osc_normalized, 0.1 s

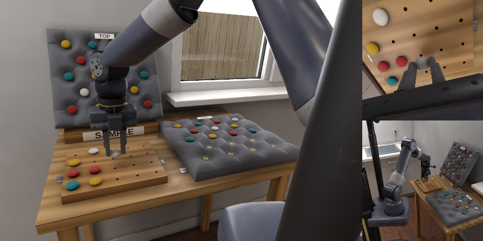R 330 431 57, 0 0 -100, 36 -93 0, 28. Base. Camera -195 273 359, 93 -2 -37, -1 -100 5

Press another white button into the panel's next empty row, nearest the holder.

[0.042, -0.094, 0.033, 0.000, 0.000, 0.000, 0.62, 0.000, 0.000, 0.000]
